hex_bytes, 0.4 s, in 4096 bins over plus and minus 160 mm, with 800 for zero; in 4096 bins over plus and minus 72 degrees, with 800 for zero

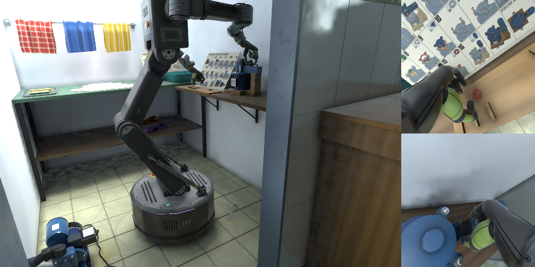R 310 69 1553, 1 100 0, 97 -1 -24, 19, tips 13 23 124, 15 69 126, 7 44 63, -10 42 56, -22 41 51. L -27 235 1907, -1 100 0, -86 0 -51, 23, tips 16 -21 106, 17 -73 107, 6 -44 74, -10 -41 66, -21 -39 60. Base. Camera 1027, -1 32 95, 100 3 0

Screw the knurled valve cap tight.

80981A81080A7FD2FBB3E7FA7A48037FC86C8048007EC84D8027FB8337FE7F781E8077FF7FC800800800C36800800800800800800800800800800800800800800800800800800
